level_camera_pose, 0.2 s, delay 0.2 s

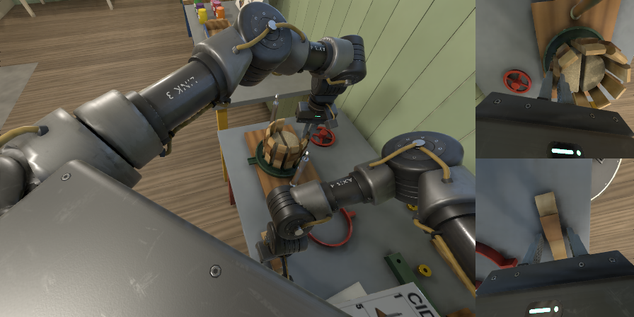R 108 670 112, 0 100 0, -96 0 -28, 46. L 238 522 464, 0 100 -1, -100 0 9, 11. Base. Camera 684, 0 82 57, 100 0 0
R527668278500600500404500472046 L560630366500600499400500509011 B500500500

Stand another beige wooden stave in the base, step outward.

R527667278500600500404500472046 L560632366500600499400500509000
